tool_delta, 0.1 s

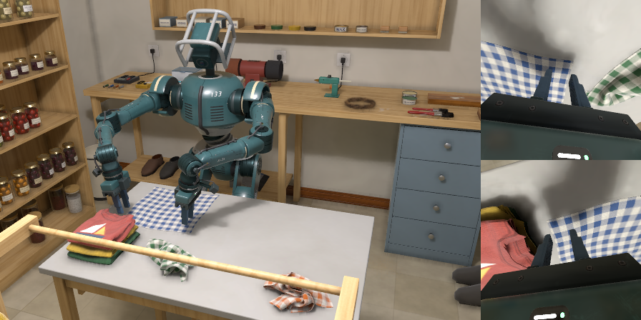R -436 808 1401, 15 99 -2, 31 -2 95, 33. L -199 810 1324, -12 99 8, -32 4 -95, 32. Base. Camera 1661, -1 41 91, 100 2 0

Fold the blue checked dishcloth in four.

R504492520499500500500 L499508521500500500503 B500500500
